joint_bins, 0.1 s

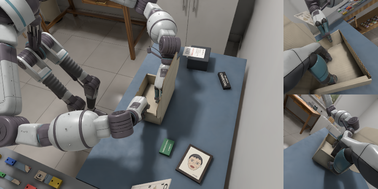R joints 64 49 -36 93 105 -72 -73, 697 -226 49, 11 28 -95, -4 96 27, 0, tips 21 46 150, 25 77 154, 9 56 79. L joints 87 27 -69 90 78 -61 -26, 726 -72 23, 1 0 -100, -19 98 -1, 64, tips 21 -15 153, 30 -99 155, 6 -100 155. Torso joints 433. Base. Camera 973 -712 881, -31 55 -78, 91 40 -8

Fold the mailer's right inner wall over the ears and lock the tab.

127 128 129 128 129 128 127 1 128 128 128 128 128 128 128 128 128 128 128 128 128 128 128 128 134 128 128 128 128 127 128 128 128 128 128 128 128 128
